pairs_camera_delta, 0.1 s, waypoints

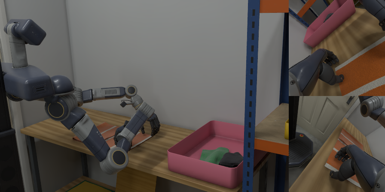R -101 245 1686, -2 95 32, -81 -20 54, 46, tips 15 16 124, 21 77 126, 4 76 125, -12 77 121, -27 80 109. L 20 194 1841, 5 96 27, -81 -12 58, 45, tips 15 -16 124, 21 -76 125, 4 -77 125, -12 -77 122, -27 -80 109. Base. Camera 1522, -5 -96 -28

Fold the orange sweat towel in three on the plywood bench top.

R: position x=+1 y=+12 z=+3 rotation rx=+0.0 ry=+0.5 rz=+0.1 grip=-11 thumb thumb_x=+0 thumb_y=+5 thumb_z=+0 index index_x=+0 index_y=-8 index_z=+0 middle middle_x=+0 middle_y=-7 middle_z=+0 ring ring_x=+0 ring_y=-7 ring_z=+0 little little_x=+0 little_y=-5 little_z=+0 | L: position x=+1 y=+13 z=+4 rotation rx=+0.2 ry=+0.2 rz=+0.1 grip=-10 thumb thumb_x=+0 thumb_y=-5 thumb_z=+0 index index_x=+0 index_y=+7 index_z=+0 middle middle_x=+0 middle_y=+5 middle_z=+0 ring ring_x=+0 ring_y=+7 ring_z=+0 little little_x=+0 little_y=+4 little_z=+0 | base forward=+0 left=+0 turn_left=+0.0
